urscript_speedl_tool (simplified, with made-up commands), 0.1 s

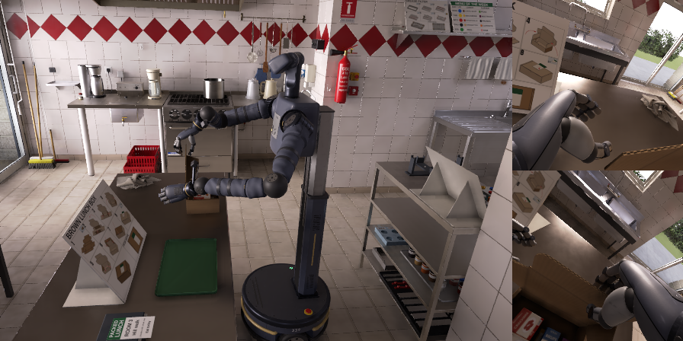R -324 596 1650, -3 100 -1, -99 -3 -17, 27, tips 15 27 124, 21 68 125, 4 71 125, -12 68 122, -27 71 109. L -353 715 1451, -29 56 77, 94 2 34, 51, tips 15 -14 124, 21 -80 126, 4 -80 125, -13 -80 121, -27 -82 109. Base. Camera 1740, 1 38 93, 100 -3 0

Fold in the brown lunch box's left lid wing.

right: speedl(in_tool([0.000, -0.001, 0.064, 0.00, 0.00, 0.00]), a=5)
right: rq_move(196)
right: set_thumb([0.000, 0.000, 0.000])
right: set_index([0.000, -0.016, -0.002])
right: set_middle([0.000, -0.015, -0.002])
right: set_ring([0.000, -0.012, 0.000])
right: set_little([0.000, -0.013, 0.000])
left: speedl(in_tool([-0.002, 0.000, 0.006, 0.02, 0.03, 0.02]), a=5)
left: rq_move(119)
left: set_thumb([0.000, 0.000, 0.000])
left: set_index([0.000, 0.000, 0.000])
left: set_middle([0.000, 0.000, 0.000])
left: set_ring([0.000, 0.000, 0.000])
left: set_little([0.000, 0.000, 0.000])
set_base([0.000, 0.000, 0.00])
